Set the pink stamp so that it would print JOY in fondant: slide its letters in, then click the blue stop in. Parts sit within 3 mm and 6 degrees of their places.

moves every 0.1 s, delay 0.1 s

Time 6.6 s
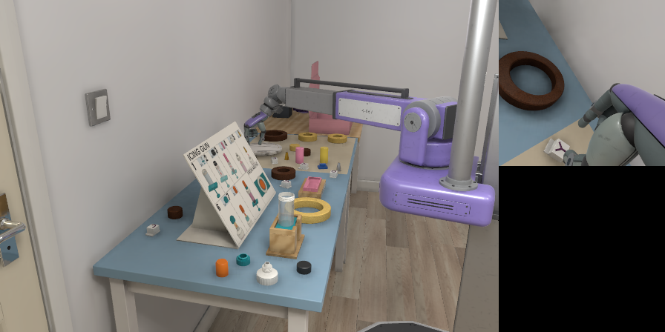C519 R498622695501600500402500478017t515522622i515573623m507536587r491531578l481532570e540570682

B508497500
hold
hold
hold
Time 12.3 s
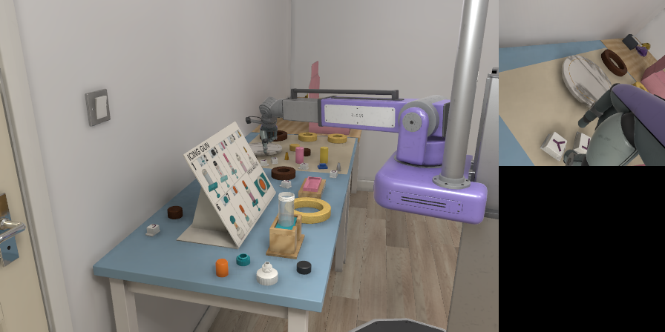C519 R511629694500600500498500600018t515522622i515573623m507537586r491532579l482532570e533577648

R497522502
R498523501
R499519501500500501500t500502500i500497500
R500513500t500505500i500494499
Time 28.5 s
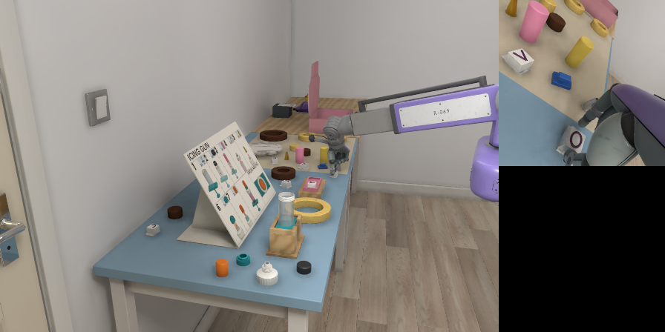C519 R579641654500600500537500593015t515524622i515572623m506536587r491531578l482532570e589583610

Rt500505500i500496500
R500499500t500505500i500496500
Rt500502500i500497500
Rt501505498i501494499m500500499r500500499
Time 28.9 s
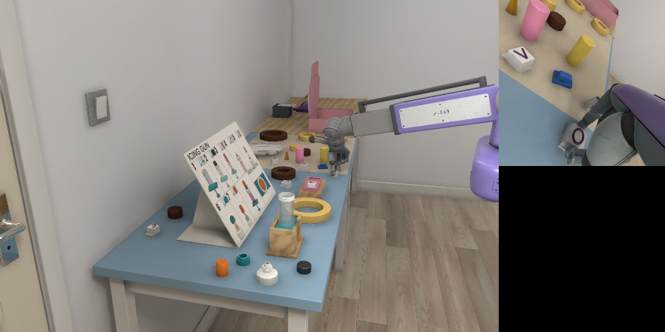C519 R579641654500600500537500593009t515529623i515569623m506536587r491531578l482532570e589584610

Rt501511496i502489498m500499496r500499496l501500497
Rt501515495i502484497m500498496l502499496
Rt501515495i502485497m500498496r500499496
R501498500m500498496r500499496l502500496
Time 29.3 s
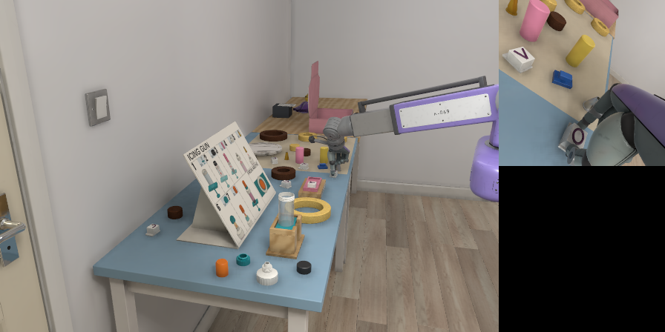C519 R579642654500600500537500593007t515529622i515567623m506535584r492530575l483531567e589584610

R501494500m500498496r500499496l501499496
R500489499501499500500m500499496r500499496l501499496
R498481497501494500500m500499496r500499496l501499496
R496475494500488500500m500499496r500499496
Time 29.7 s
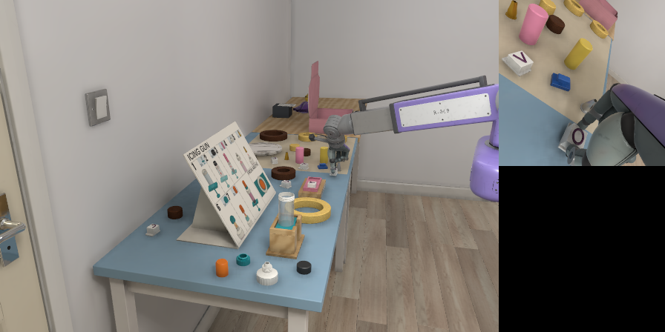C519 R579639654500600501536499593006t515529622i515567623m507533579r492529572l484530562e589582609

R493472490500480500500m500499496r500499496l500500498
R490474487500473500500m500499496r500499496l500501498
R488477484500468500500
R487481482500465501500t502515495m500500497r500500496l500501499
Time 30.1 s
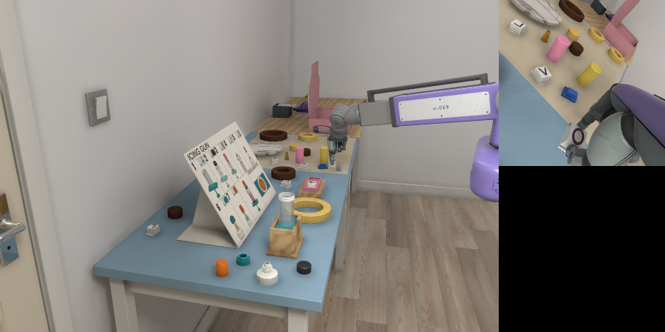C519 R575628650501600501505499600005t515529622i515567623m507532574r492528568l483530558e593573604

R484487480500464501500
R483492479500465501500
R481496477500465500500m500501497r500501497l501500500
R481498476500464501500
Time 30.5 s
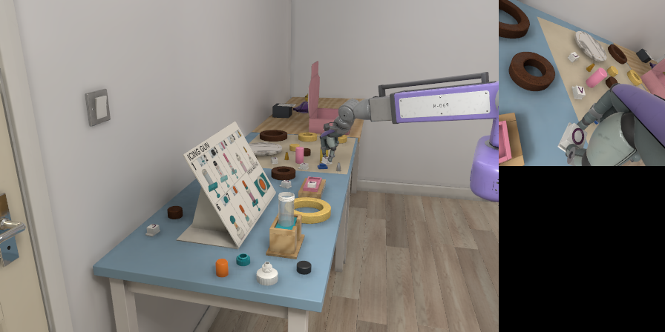C519 R569623641501600501456499590005t515529622i515567623m507532572r492528565l483531557e600568600

R480500476500464501500
R481502477499465501500
R482504478499467501500
R483505479499469501500
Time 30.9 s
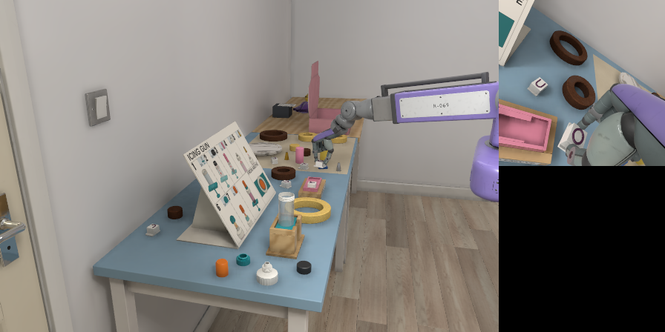C519 R561623631500600501418499557006t515529622i515567623m507533570r492529564l483531557e602568599

R487509483499475501500
R491513488499482501500
R495513494499491501500
R498510497499496500500
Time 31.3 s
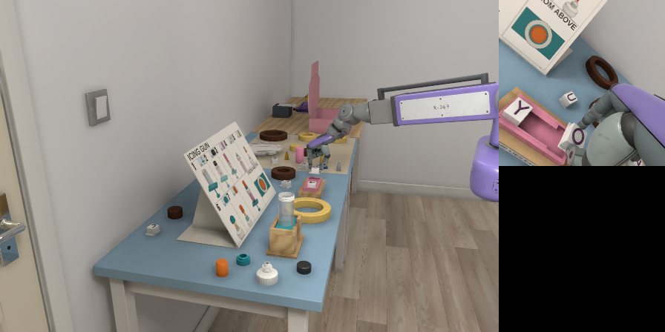C519 R556628625499600501404499529006t515529622i515567623m507533570r492529564l483531557e601571601

R500505499
R501501500500500500500
hold
hold
hold
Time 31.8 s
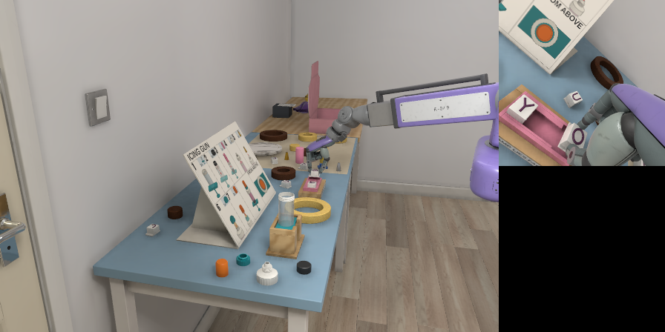C519 R556630625499600501404499527006t515529622i515567623m507533570r492529564l483531557e600574602

R500502500498501495500
R499504500497503490500
R498505500497502491500
R499504500498501495500
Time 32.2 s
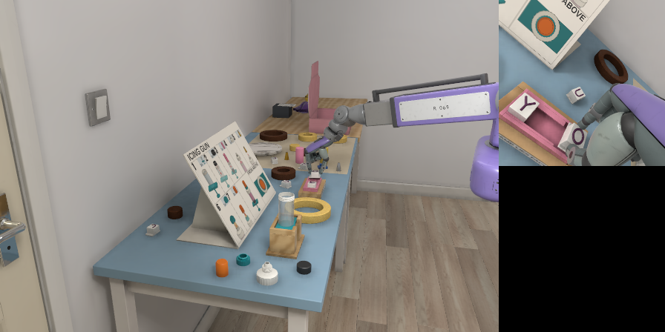C519 R556631625508600498405508530006t515529622i515567623m507533570r492529564l483531557e597573603

R500504500
R500503500500500499500
R500502500
R499501501
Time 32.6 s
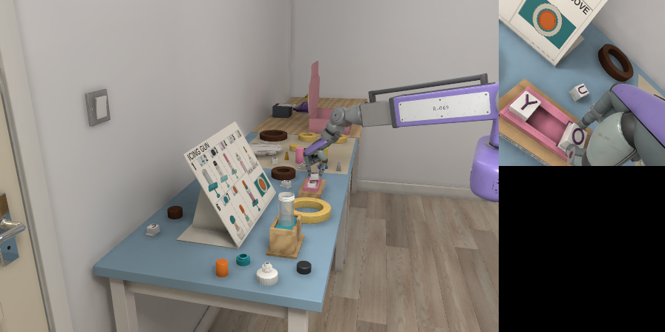C519 R555633624511599497405512530006t515529622i515567623m507533570r492529564l483531557e594574603

R499501500501500502500
R501501499502500506500
R504501499503500508500
R504502499503500508500
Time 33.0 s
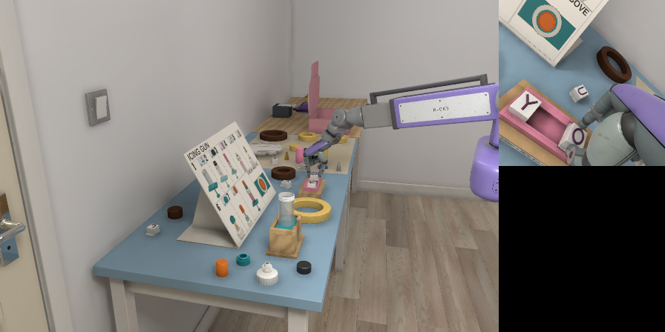C519 R555634624506600499405506530006t515529622i515567623m507533570r492529564l483531557e595575603

R503503499502500506500
R502502499
R501500498
R500500497
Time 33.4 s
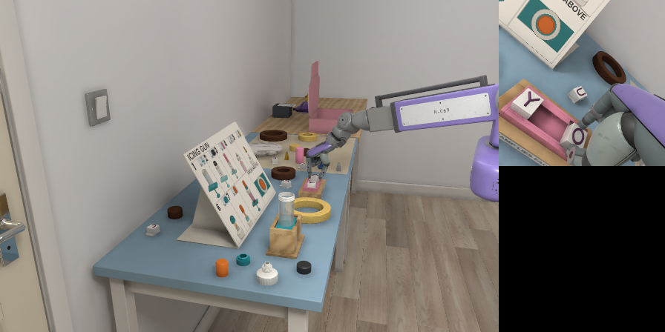C519 R556635624499600501405499530006t515530622i515567623m507533570r492529564l483531557e600578601

R499500495
R499499495
R499499496
hold
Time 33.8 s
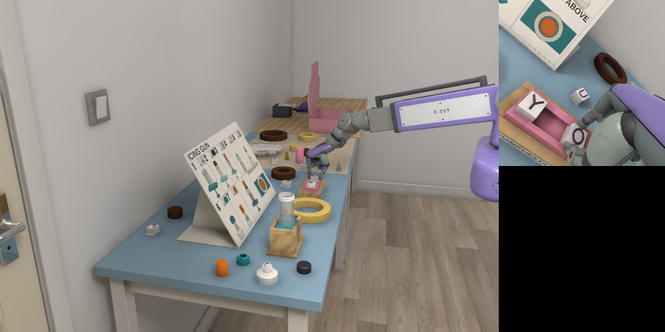C519 R555635622499600501405499530006t515530622i515567623m507533570r492529564l483531557e600578600

hold
R501500500
hold
hold
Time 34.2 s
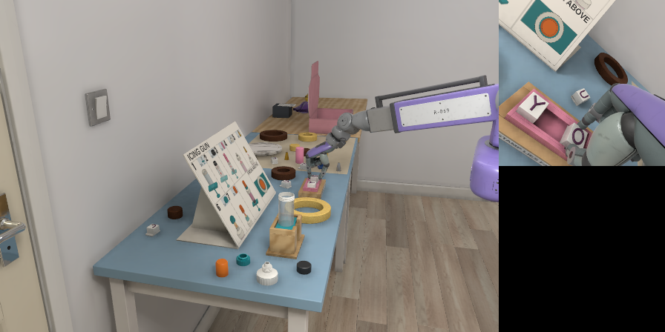C519 R555635622499600501405499530006t515530622i515567623m507533570r492529564l483531557e600578599

R500499497
R498499493
R497500489
R496500486
R495499484
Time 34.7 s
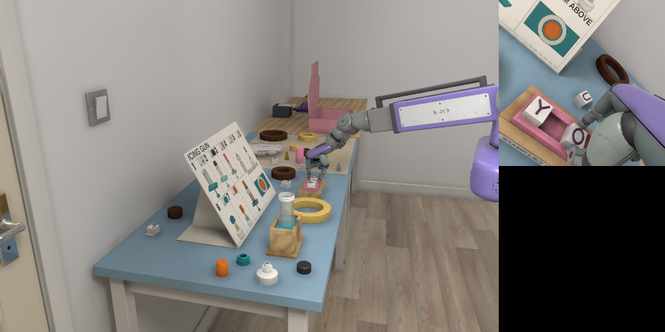C519 R554635620499600501405499530006t515530622i515567623m507533570r492529564l483531557e599578597

R495499483
R496500486
R497500489t501511497i501489498
R498500493t500504499i500496499r500500499
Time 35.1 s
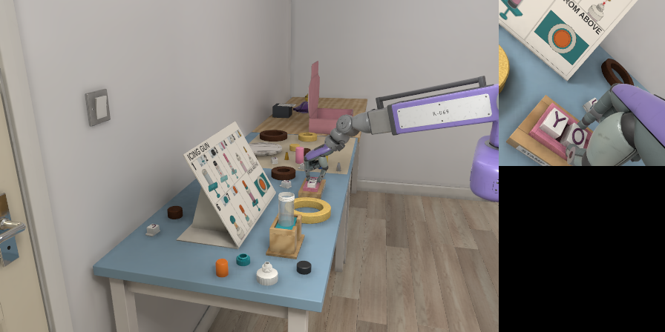C519 R553635613500600501405499530006t515530622i515567623m507533570r492529564l483531557e598577591

R499500496t500499500i500501500r500501500l501500500
R500499498r499500500l499500500
Rt501499500r500500499l499500500
Rt501499500i501501500r500500499l500500501
